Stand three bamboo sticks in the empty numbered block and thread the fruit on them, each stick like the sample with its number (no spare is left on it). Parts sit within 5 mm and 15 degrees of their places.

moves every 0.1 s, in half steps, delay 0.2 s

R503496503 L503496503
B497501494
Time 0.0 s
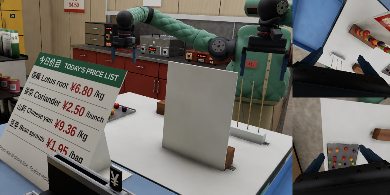C516 R472562624500600500594500465110e502499748 L598546478500600500406500535110e716509523

B490505479
B483509463
B480512455
B481511458
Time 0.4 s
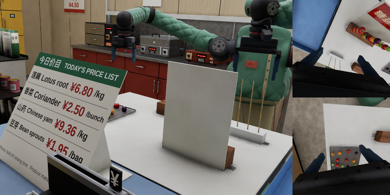C516 R472563640501600501591500459110e510499763 L587546486500600501409500541110e709508524

B486507471
hold
hold
hold
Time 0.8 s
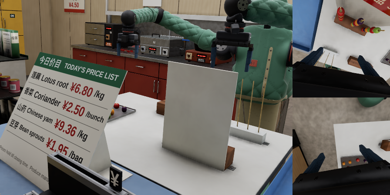C516 R474561664500600499588500452110e521499780 L577544501500600499412500548110e700508526

hold
hold
hold
L506496501
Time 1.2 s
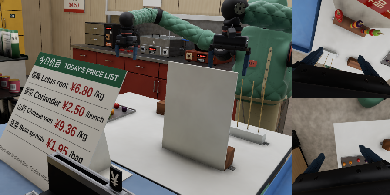C516 R473562662500600500587500452110e522499781 L575546499500600500412500548110e700508526

hold
hold
hold
hold
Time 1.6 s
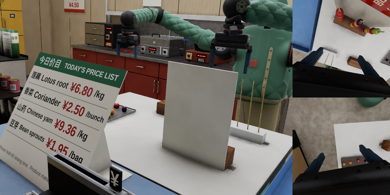C516 R474562663500600500588500452110e521499780 L576546499500600500412500548110e699509526

R506494506
R504496505499498502500
R501500503499496502500
R496502502497494501500
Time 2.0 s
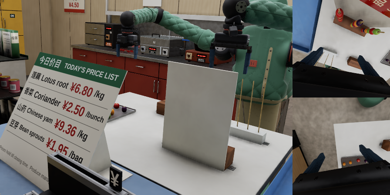C516 R474562663500600500588500452110e522499781 L576545499500600500412500548110e700508526

R493504503497492501500
R495504504497490501500e485526494
R497504505496488502500
R494504506495488504500e486530496
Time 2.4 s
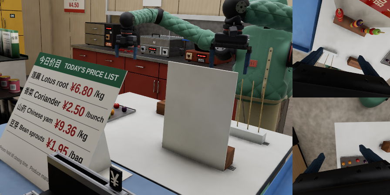C516 R472564663500600498590499457110e521501782 L576546499500600500412500548110e699509526

R492504505497486505500e483536497
R491508504496484502500e483536497
R491512504495482504500e486532496
R491512504495480504500e485538498
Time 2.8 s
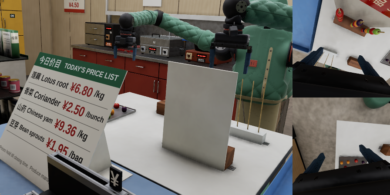C516 R470566664498600495595500467110e521504784 L576546499500600500412500548110e700509526

R489512503494478506500e485540498
R487514502496476507500e485540498
R488514500496476507500e483544497
R489514498495474509500e483546497
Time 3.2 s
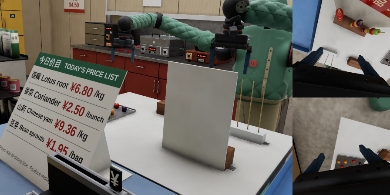C516 R466570664495599490599503484110e521509786 L576546499500600500412500548110e699509526

R488516497495472509500e483546497
R487518495495470509500e482546494
R488518493495470509500e482548491
R490518489494468510500e484548492
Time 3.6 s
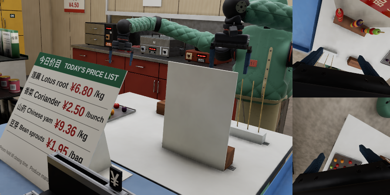C516 R463574663492599485599509505110e520516788 L576546499500600500412500548110e700509526

R489518487495466513500e483546490
R488518486496466514500e480546486
R490518482496466514500e480544483
R492518479496464514500e482544487
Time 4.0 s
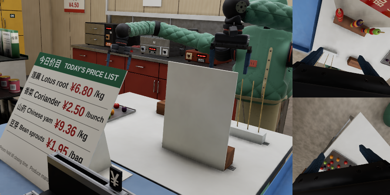C516 R460578661489597480595516526110e519521788 L576546499500600500412500548110e699509526

R490516478496464514500e481542482
R491514476497462517500e480540479
R493514473499462518500e480540479
R492512470498462520500e479540476
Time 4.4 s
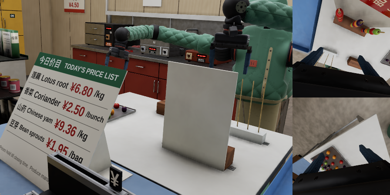C516 R457584655485595472579528554110e517530787 L576546499500600500412500548110e700509526

R494512466498460520500e478536471
R495508465499460521500e478532471
R495506465499462521500e480530474
R498504461501460522500e477528468
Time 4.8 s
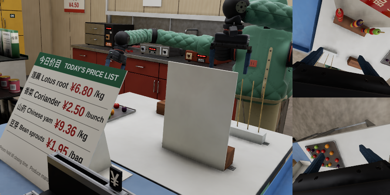C516 R455587648480592466555539574110e514537784 L576546499500600500412500548110e700509526

R498504461502460524500e479522469
R498500461500462523500e480520472
R499498462501464522500e479520469
R499496460502464524500e479518469
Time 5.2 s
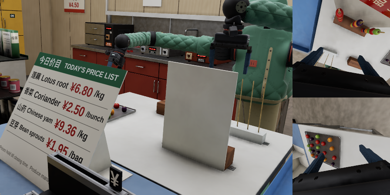C516 R454589639476589460522545587110e511541780 L576546499500600500412500548110e700509526

R500496458503462525500e478514466
R501492459503464525500e480512467
R502490462502466524500e482510468
R504488463503466525500e483508466
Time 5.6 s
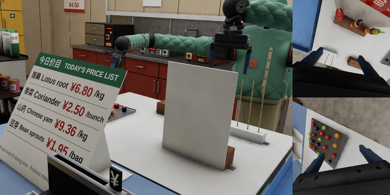C516 R453588629472585455489544589110e509544775 L576546499500600500412500548110e700509526

R503488464505468524500e483506466
R502486466505470524500
R503486467505472524500
R503486467505472524500
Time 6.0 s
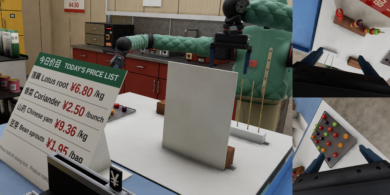C516 R453587622469581451463537585110e507544772 L576546499500600500412500548110e700509526

R503484467503474523500
R503482472504476521500e487500471
R505482475504478521500e486500473
R504484477504478521500e489494472 Le478506506
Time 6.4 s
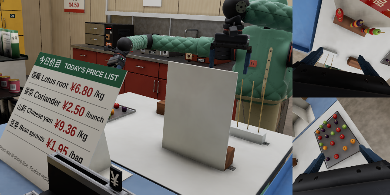C516 R453584614466577446438525575110e504545767 L576546499500600500412500548110e700508526

R503486479503480518500
R503480476504478521500
R504482474506478522500
R504486481504484516500
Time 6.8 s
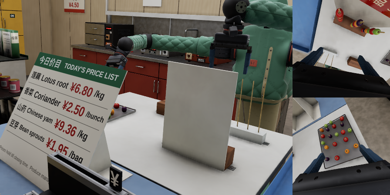C516 R454582610464574444428516567110e504544765 L576546499500600500412500548110e700508526

R504488489503488511500
R503488490502490508500e492490479 Le478508506
R503488490502492508500
R502486492501492510500
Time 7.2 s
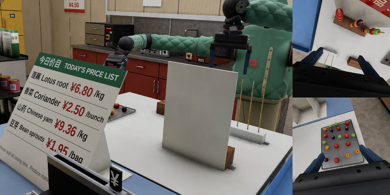C516 R454580606463572442419505558110e503544763 L576546499500600500412500548110e700508526

R503488495502494508500
R504494498
hold
hold
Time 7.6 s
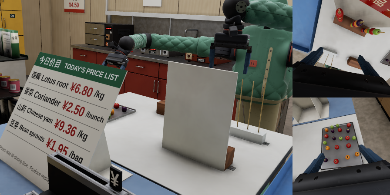C516 R454579605461571441416500555110e502543762 L576546499500600500412500548110e700508526

hold
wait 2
R505494503
R507492504
hold
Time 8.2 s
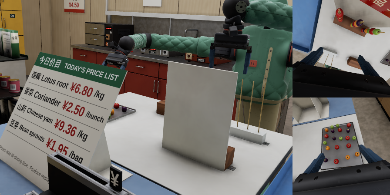C516 R454579605461571441416500555110e502543761 L576546499500600500412500548110e700508526

hold
hold
L518502517500502500460
L534506537500504500460
L552510557500506500460
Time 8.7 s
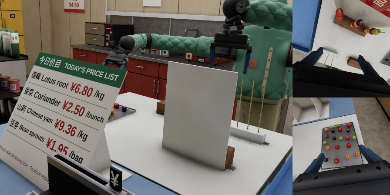C516 R454578605461571441416500555110e502543762 L576546500500600500412500548110e701508526

L565514574500510500460
L572518583502512501460
L570518581502512501477
L565518578500512500500
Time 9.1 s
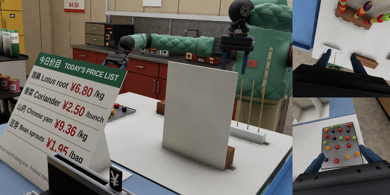C516 R454578605461571441416500555110e502543762 L588549513500600499415501553040e716510522

L557514569501512498500e538508495
L544510554503508499500
L535506539503504499500
L521504524
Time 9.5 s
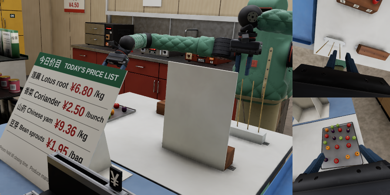C516 R454578605461571441416500555110e502543762 L601553529500600499420500561028e728511521

L513500513
L508498507
hold
L503498502
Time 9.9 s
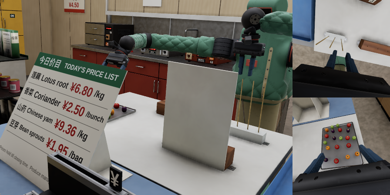C516 R454578605462571441416500555110e502543762 L605554533500600500421500561028e730512521

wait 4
L503496502
L505494503
L507494504
hold
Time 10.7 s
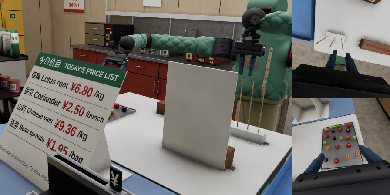C516 R454578605461571441416500555110e502543762 L605554534500600500421500561028e731512521

hold
hold
L495514497499502497500
L490530494500502496500
L493546496500500496500
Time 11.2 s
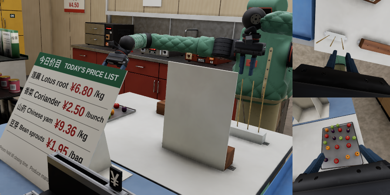C516 R454578605461571441416500555110e502543762 L605554534500600500421500561028e730512521

L498554499e480526495
L502550501e484524495
L504536500
L506518501
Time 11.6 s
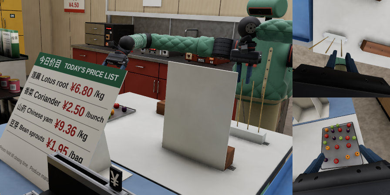C516 R454578605462571441416500555110e502543762 L603566533503600500421502562028e728516520

L503504502
hold
L502498501500500500472
hold
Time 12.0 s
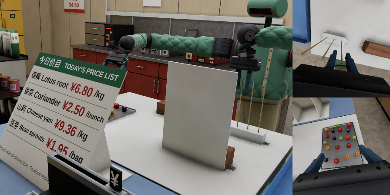C516 R454578605461571441416500555110e502543762 L603570533503600500421502562028e728518519

hold
hold
hold
hold
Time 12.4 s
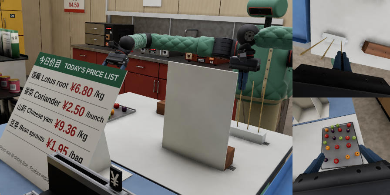C516 R454578605461571441416500555110e502543762 L603570533503600500421502562003e728518519

L502474501
L502448501
L498422503
L492414509
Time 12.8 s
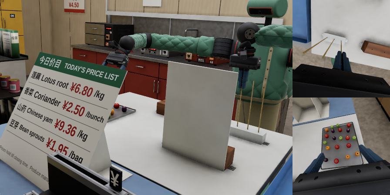C516 R454578605461571441416500555110e502543762 L603564533503600500421502562003e728516520

L465430531e445464514
L439460552e421474516
L423480566499500502500e404486517
L419492570e403494519
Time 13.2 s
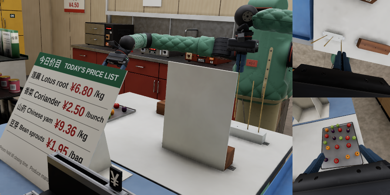C516 R454578605461571441416500555110e502543762 L595550539503600500421502562003e718508523

L418496572e401496522
L420496571501500503500e399500526
L423496570e399504528
L422498572e401502534
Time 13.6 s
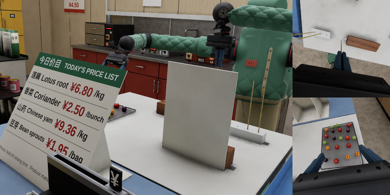C516 R454578605462571441416500555110e502543762 L576550554503600500421502562003e699505527

L420498571498500503500e400500538
L417498572e400502543
L417496572501500503500e400504547
L421498569501500503500
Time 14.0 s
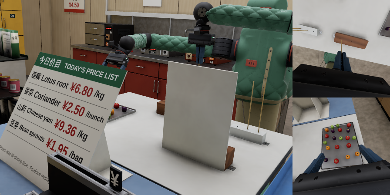C516 R454578605461571441416500555110e502543762 L558550570501600500421501562003e679503535

L428506566
L435512559
L450512545
L467510532
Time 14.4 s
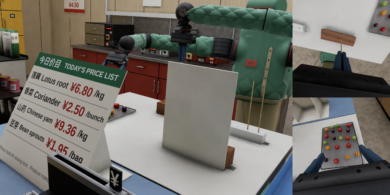C516 R454578605461571441416500555110e502543762 L541552584501600500421501562003e662504545

L482506519
L491502511
hold
hold
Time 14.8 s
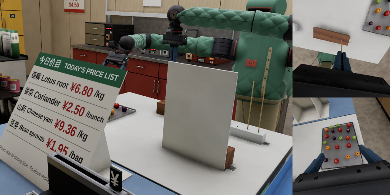C516 R454578605461571441416500555110e502543761 L535554588501600500421501562003e656505548

hold
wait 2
L493500508
L485502514
L488504512499500502500
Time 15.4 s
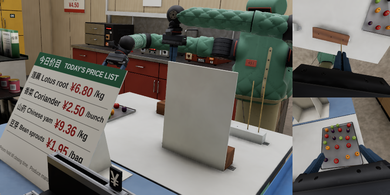C516 R454578605461571441416500555110e502543762 L534554589500600500421500562003e655505549

L497504505
L502506501
L504508500
L504506500
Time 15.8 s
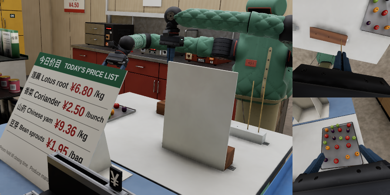C516 R454578605461571441416500555110e502543761 L532556591500600500421500562003e653506550

hold
hold
L502496501
L504486500
